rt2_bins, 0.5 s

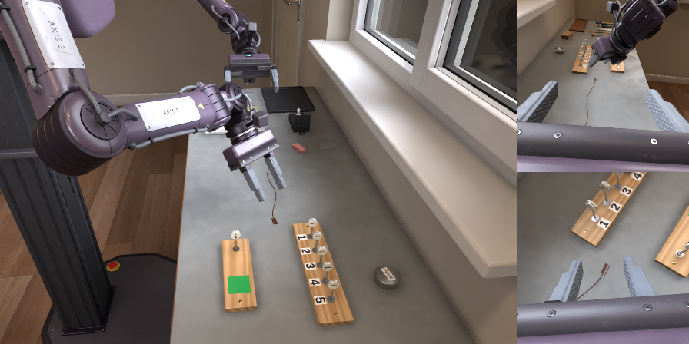R 453 -203 86, 40 -46 -79, -79 -61 -4, 50. L 442 81 207, 1 -96 -27, -100 -1 1, 110. Camera 353 -861 577, 9 83 -56, 99 -11 0

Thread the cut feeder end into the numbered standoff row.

0 133 135 106 113 121 61 139 128 128 128 128 128 128 0
